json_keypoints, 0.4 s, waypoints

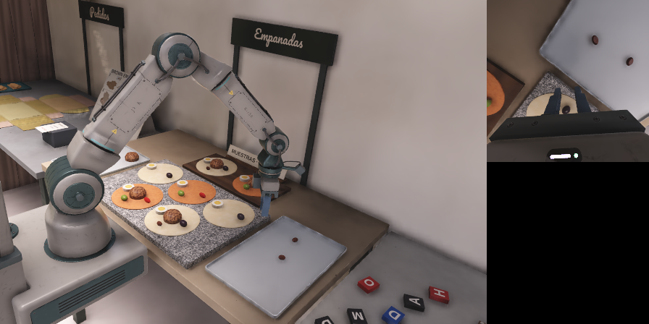R 523 -217 889, -1 0 -100, -70 -71 0, 26. Base. Camera -276 -778 1489, 70 58 -42, 67 -74 9
{"arm": {"points": [523.7, -217.8, 1009.2, 539.1, -200.9, 889.2, 506.8, -233.9, 889.3]}, "base": [0.0, 0.0, 0.000]}

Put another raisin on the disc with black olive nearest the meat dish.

{"arm": {"points": [542.4, -328.5, 989.5, 550.3, -306.6, 869.6, 533.7, -349.6, 869.5]}, "base": [-0.1, 0.0, 0.000]}
